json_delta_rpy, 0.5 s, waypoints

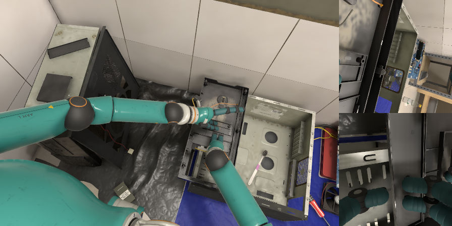R 522 -326 211, 46 2 -89, 89 0 46, 13, tips 0 -16 129, 12 15 131, -12 15 131. L 621 -343 293, 37 -80 -46, 20 -42 89, 126, tips 0 75 145, 12 -74 147, -12 -74 147. Camera 205 -245 1163, 39 12 -91, 29 -96 0

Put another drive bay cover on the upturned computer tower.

{"right": {"position": {"x": -0.1, "y": 0.2, "z": -4.6}, "thumb": {"thumb_x": 0.0, "thumb_y": -0.3, "thumb_z": -0.1}, "index": {"index_x": 0.0, "index_y": -0.1, "index_z": 0.5}, "middle": {"middle_x": 0.0, "middle_y": 0.4, "middle_z": 0.4}}, "left": {"position": {"x": -0.2, "y": 0.1, "z": -0.4}, "rotation": {"roll": 0.4, "pitch": 0.1, "yaw": 0.1}, "thumb": {"thumb_x": 0.0, "thumb_y": -0.1, "thumb_z": 0.0}, "index": {"index_x": 0.0, "index_y": -0.9, "index_z": -0.4}, "middle": {"middle_x": 0.0, "middle_y": -0.5, "middle_z": -0.6}}}
